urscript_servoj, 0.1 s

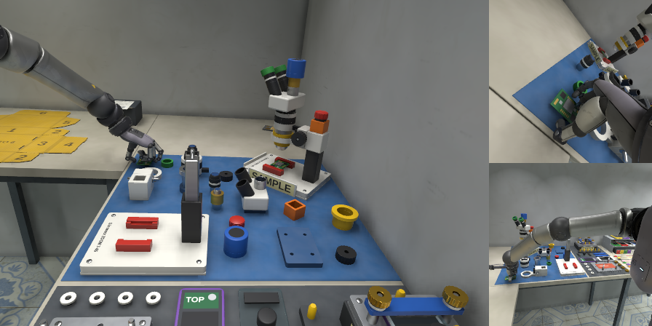R joints 85 -3 -26 40 -18 -35 95, 635 -305 5, 7 2 -100, 31 -95 0, 32, tips 13 8 93, 13 70 93, 5 36 62, -8 34 55. Torso joints 825. Base. Camera -130 -769 413, 89 19 -42, 24 -97 7
servoj([1.4904, -0.0456, -0.4471, 0.6929, -0.3214, -0.6153, 1.6524])
rq_move(153)
set_thumb([0.013, 0.008, 0.093])
set_index([0.013, 0.070, 0.093])
set_middle([0.005, 0.036, 0.062])
set_ring([-0.008, 0.034, 0.055])
set_torso([0.825])
set_base([0.000, 0.000, 0.0000])

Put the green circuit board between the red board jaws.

servoj([1.4843, -0.0417, -0.4469, 0.6841, -0.3211, -0.6168, 1.6518])
rq_move(157)
set_thumb([0.013, 0.008, 0.092])
set_index([0.013, 0.071, 0.093])
set_middle([0.005, 0.036, 0.063])
set_ring([-0.008, 0.035, 0.055])
